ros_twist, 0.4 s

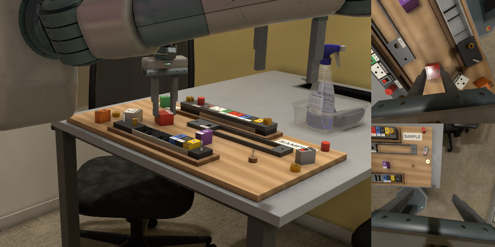R 483 -309 289, 0 0 -100, 0 -100 0, 128. L 568 224 56, 0 0 -100, -97 25 0, 44. Camera -300 -988 497, 59 75 -30, 79 -61 2

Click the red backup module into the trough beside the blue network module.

right_twist: {linear: {x: 0.000, y: 0.000, z: 0.000}, angular: {x: 0.00, y: 0.00, z: 0.00}}
right_gripper: {position: 0.128}
left_twist: {linear: {x: -0.014, y: -0.024, z: 0.053}, angular: {x: 0.00, y: 0.00, z: -0.57}}
left_gripper: {position: 0.034}
